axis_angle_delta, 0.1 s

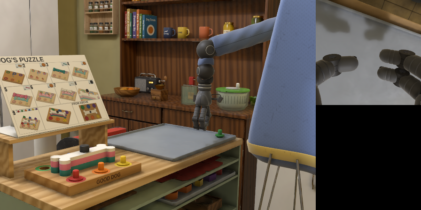R 627 -428 955, 0 2 -100, -22 97 2, 30, tips 0 -27 158, 15 26 160, -15 26 160. Base. Camera -244 1116 1338, 58 -80 -15, -81 -59 1

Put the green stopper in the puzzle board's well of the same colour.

position: -0.2 -5.4 -0.2; rotation: -0.96 -0.18 -0.21 0.4; gripper: 3.0; thumb: 0.0 -0.1 0.1; index: 0.0 0.0 0.0; middle: 0.0 0.1 0.0
base: 0.0 0.0 0.0
